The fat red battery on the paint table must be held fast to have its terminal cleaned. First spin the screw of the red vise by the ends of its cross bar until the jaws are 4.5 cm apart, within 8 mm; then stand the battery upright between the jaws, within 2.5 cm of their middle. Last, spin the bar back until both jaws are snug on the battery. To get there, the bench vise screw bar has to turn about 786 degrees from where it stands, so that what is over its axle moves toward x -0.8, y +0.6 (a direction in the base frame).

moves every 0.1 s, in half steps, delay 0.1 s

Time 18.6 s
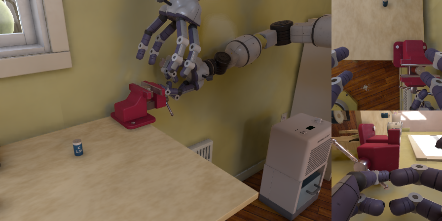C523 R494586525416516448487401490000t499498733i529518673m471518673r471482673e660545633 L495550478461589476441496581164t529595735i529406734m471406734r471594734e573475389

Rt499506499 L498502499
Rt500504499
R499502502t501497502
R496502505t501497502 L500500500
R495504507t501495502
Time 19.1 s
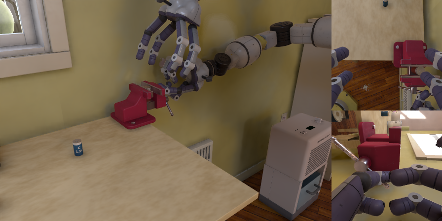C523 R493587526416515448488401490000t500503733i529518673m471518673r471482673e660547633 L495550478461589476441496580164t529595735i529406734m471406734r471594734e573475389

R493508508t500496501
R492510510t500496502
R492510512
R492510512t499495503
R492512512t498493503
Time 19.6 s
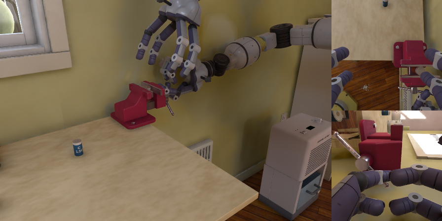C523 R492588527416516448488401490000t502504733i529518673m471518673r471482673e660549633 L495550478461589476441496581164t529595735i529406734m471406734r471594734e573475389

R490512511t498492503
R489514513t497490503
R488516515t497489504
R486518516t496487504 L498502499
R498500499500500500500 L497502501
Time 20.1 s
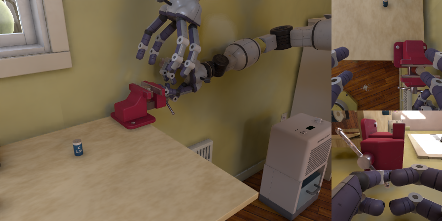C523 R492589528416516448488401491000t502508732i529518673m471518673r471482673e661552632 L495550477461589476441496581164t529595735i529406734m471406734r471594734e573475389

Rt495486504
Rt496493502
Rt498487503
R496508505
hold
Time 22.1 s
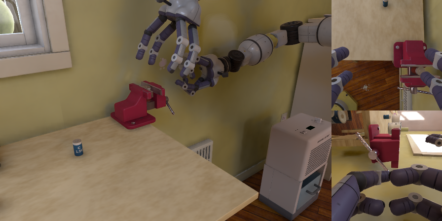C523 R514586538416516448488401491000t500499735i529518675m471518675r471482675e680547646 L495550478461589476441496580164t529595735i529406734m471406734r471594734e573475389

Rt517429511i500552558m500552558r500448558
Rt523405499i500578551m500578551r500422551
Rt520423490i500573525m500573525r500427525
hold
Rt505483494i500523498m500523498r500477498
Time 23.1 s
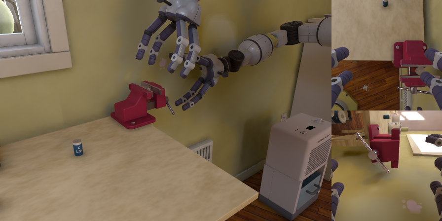C523 R514586538416516448488401491202t529382734i529617734m471617735r471383734e680547646 L494550478461589476441496580164t529595735i529406734m471406734r471594734e573475389

hold
hold
hold
hold
hold
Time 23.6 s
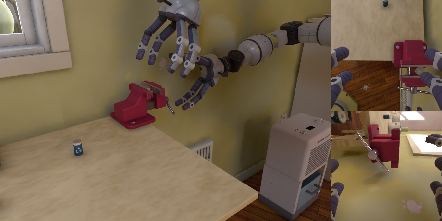C523 R514586538416516448488401491202t529384734i529617734m471617735r471383734e680547646 L494550478461589476441496580164t529595735i529406734m471406734r471594734e573475389

hold
hold
hold
hold
hold
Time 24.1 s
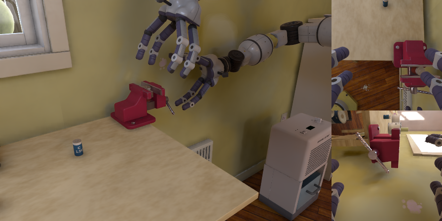C523 R514586538416516448488401491202t529384734i529617734m471617735r471383734e680547646 L494550478461589476441496580164t529595735i529406734m471406734r471594734e573475389

done
